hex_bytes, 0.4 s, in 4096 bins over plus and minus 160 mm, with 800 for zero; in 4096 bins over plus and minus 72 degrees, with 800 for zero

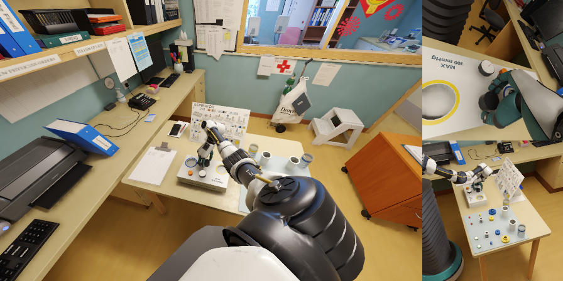R -29 710 517, 0 100 0, -71 0 -71, 47, tips 15 16 124, 24 77 125, 6 78 125, -9 40 66, -22 40 59. Base. Head -43 45. Camera 1561, 0 71 70, 100 0 0

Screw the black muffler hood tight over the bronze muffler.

7FF8028057FE805879A807FF85A8017F878A80180D78C800800800800800800800800800800800800
